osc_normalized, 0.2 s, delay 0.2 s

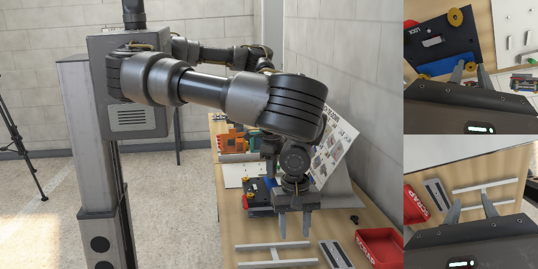R 440 -278 96, 1 0 -100, -100 -3 -1, 46. L 453 93 90, 0 0 -100, 48 88 0, 31. Base. Camera 232 -1069 637, -1 95 -32, 100 -1 -6

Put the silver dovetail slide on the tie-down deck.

[0.000, 0.000, 0.000, 0.000, 0.000, 0.000, 0.16, 0.000, 0.000, 0.000, 0.000, 0.000, 0.000, 1.00, 0.000, 0.000, 0.000]
